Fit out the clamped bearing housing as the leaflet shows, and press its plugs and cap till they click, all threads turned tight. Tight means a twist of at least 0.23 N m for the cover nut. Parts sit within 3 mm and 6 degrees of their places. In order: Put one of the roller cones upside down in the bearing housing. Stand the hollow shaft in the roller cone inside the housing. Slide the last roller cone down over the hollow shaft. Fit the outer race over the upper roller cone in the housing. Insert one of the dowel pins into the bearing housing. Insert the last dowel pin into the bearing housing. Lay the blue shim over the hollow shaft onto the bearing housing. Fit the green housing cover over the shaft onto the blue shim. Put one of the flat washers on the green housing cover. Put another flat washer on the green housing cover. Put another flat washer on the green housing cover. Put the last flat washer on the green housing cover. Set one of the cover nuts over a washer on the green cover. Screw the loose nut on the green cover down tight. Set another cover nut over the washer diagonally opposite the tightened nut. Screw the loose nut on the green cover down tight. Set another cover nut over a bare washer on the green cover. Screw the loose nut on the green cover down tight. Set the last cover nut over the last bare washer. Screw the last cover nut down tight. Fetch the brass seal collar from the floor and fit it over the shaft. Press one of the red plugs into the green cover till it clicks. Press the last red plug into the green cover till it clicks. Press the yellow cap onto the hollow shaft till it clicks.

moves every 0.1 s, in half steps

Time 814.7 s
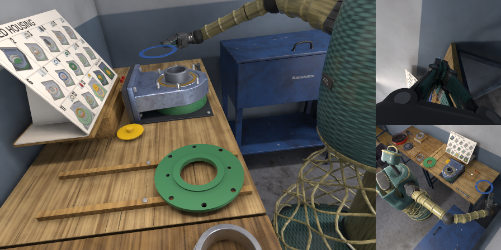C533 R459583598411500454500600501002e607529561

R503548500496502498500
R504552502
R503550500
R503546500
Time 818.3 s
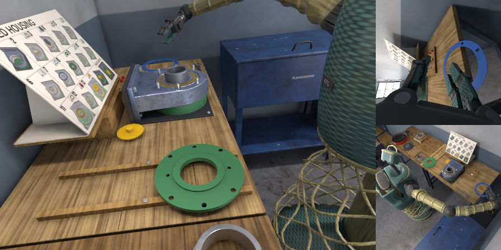C533 R462569584446544428526590536046e594512557

R500498456539442472500
R500498459545434475500
R500500465549430479500
R498502472549428488500
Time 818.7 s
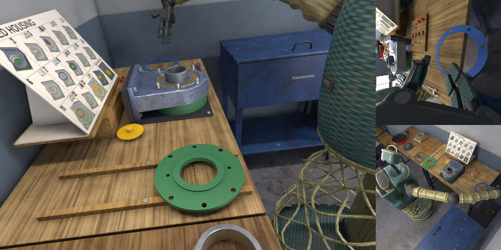C533 R462568579484571431515570569046e569500545

R498506480547426495500
R497510494545424502500
R496518504542420507500e435520465
R495528513539416513500e464512481
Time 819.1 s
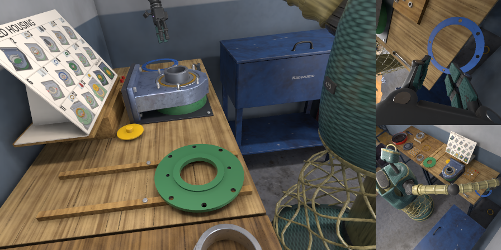C533 R461569577516592465462539584046e555494534

R493534522536414519500e492500494
R494538529529410522500e512496508
R496544534520408522500e528498518
R497548535512406519500e532502523
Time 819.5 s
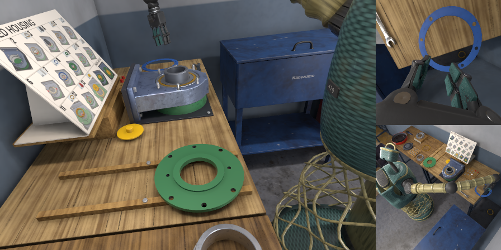C533 R460575581513599494412514546046e557491534

R493536522506408516500
R490522507502406514500
R492514500502406511500
R494514500500406508500e523532525
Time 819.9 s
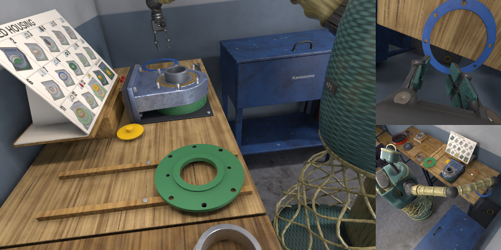C533 R458582585504600502403505477046e563492538

R493516501498404507500e517542525
R495524507497402506500e509546522
R494524508496402504500e502548517
R497524511497410503500e499546514
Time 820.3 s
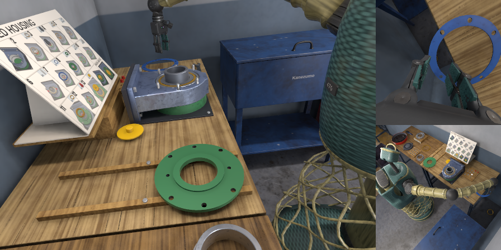C533 R456585587500600500443500418046e566498543

R498526513499418501500
R499520514499438501500
R500512511499462501500
R501508507500480500500
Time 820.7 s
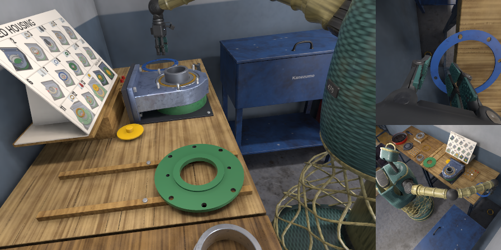C533 R456589589499600499479499402046e565504544

hold
hold
hold
R503506497
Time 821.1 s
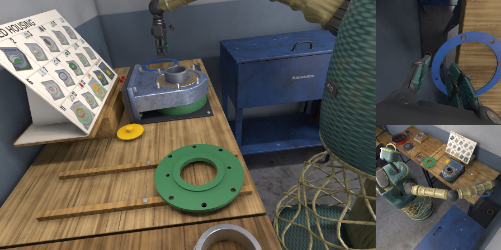C533 R456590589499600499480499402046e565504544

R504518499
R504530499501500499500
R503536500
R503534500
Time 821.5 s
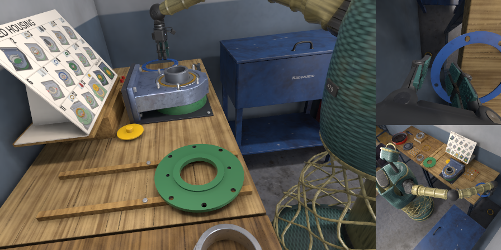C533 R457596590500600500481500402046e564506544

R503526500
R501514501
R501506501500500500460
R501502501500500500460
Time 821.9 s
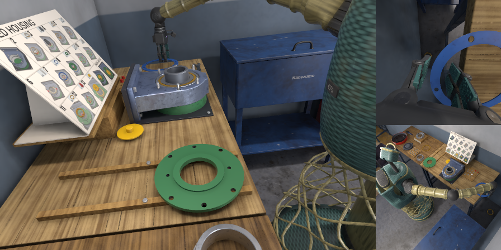C533 R457599590500600500481500402046e563508544

R500498500500500500460
R501496499500500500466
R500496497
hold
hold
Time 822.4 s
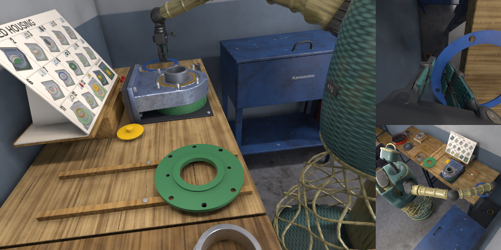C533 R457600590500600500481500402025e563508544

hold
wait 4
R500494497
hold
hold
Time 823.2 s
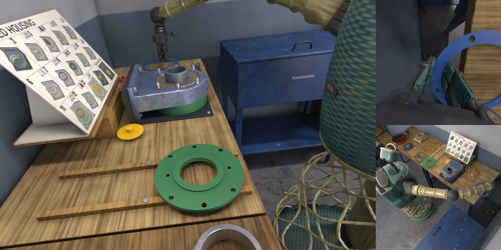C533 R457599590500600500481500402025e563507544

hold
R505482490e511498506
R508464479500502500500e524486508
R518448454499508501500
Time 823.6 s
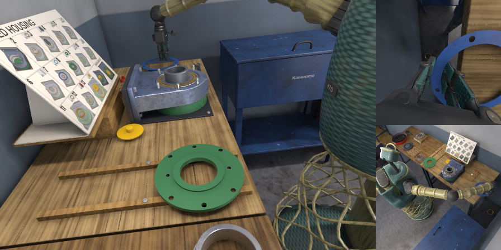C533 R457597589500600500480500402025e566506545

R526438428499514501500
R532438411497520500500
R534440401497526500500e558462512
R534448398497526500500e553470511
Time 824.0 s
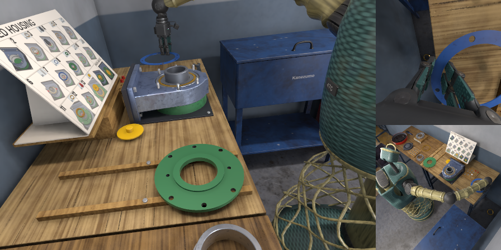C533 R464584571499600501466500406025e579495547

R536452397497524500500e552474509
R536454397497522500500e545478508
R537458398497522500500e539480505
R537464398496522498500e535480503
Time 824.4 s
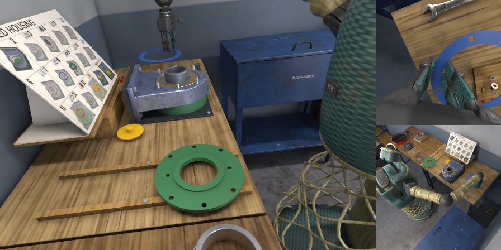C533 R471575549499600501450500413025e589488548

R537466398496522498500e533480500
R537468404497520500500e528480498
R538472403497520500500e527478497
R537470398497520500500e521474494
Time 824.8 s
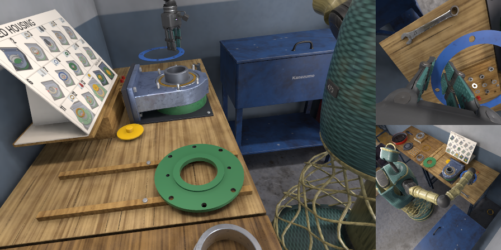C533 R480568528499600501437500423025e596483548

R537468393497520500500e516472491
R539470391497520500500e513470488
R537474393497520500500e508468485
R537476395497522500500e504466483
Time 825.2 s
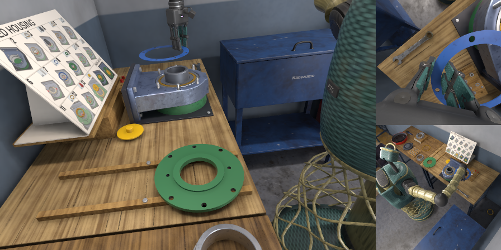C533 R488562505499600501426500433025e598476545

R537480395497522500500e501464480
R537482393497522500500e497460476
R537484390497524500500e493456471
R537486393499526501500e489454467
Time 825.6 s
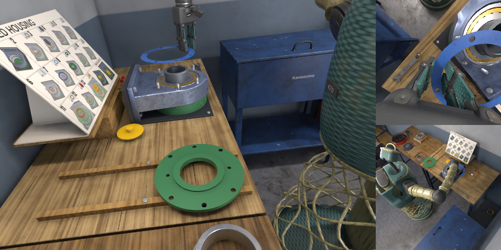C533 R496558483499600501415500447025e597466539

R537494393499526501500e482452462
R537504393496528501500e478450458
R535510400496530501500e474452454
R528516421497520500500e475466464
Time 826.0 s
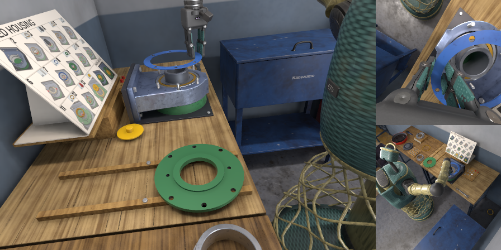C533 R504559461499600501406499466025e592455529

R518518448497510500500e478484476
R508512476e489496491
Re497500500
R500498497
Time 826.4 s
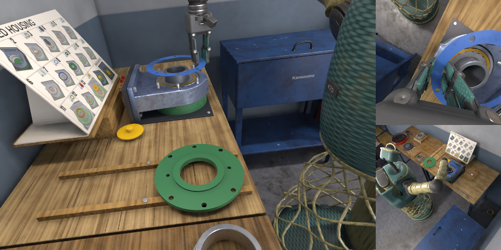C533 R507561454499600500404499471025e589452526

hold
R499498499500500503500
hold
R501506499500500500500
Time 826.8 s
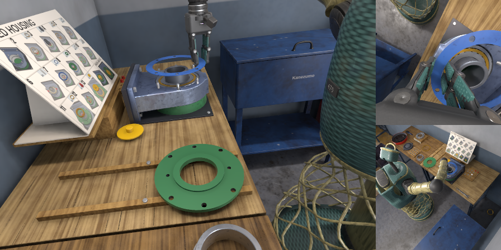C533 R506561454499600500404499471025e589452526

R500522497500502497500
R499532496e479508498
R499530499
R500522500
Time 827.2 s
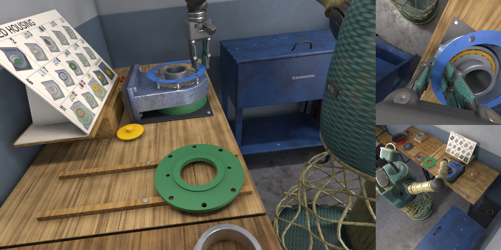C533 R506567453501600500404501471025e585453525

R501516499
R501516499
R501516499500500500500
R501514499
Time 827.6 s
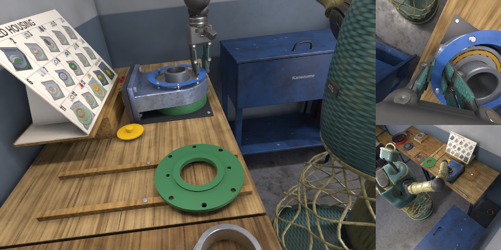C533 R507571454500600500404500472025e583454525

hold
hold
hold
R500498497500500500515
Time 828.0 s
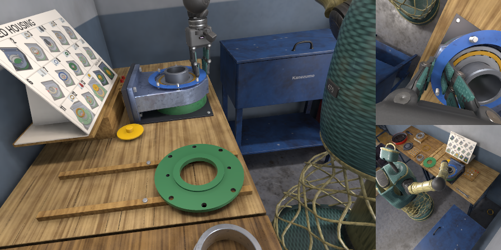C533 R507572454501600500404501472025e582454524

hold
hold
hold
hold
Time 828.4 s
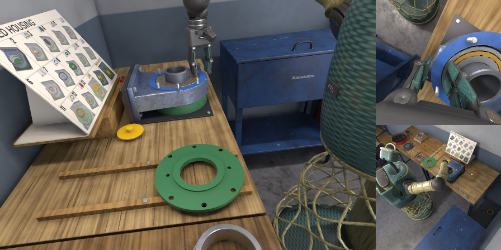C533 R507572453501600500404501472040e582454524

hold
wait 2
R500500500
R499502501
hold
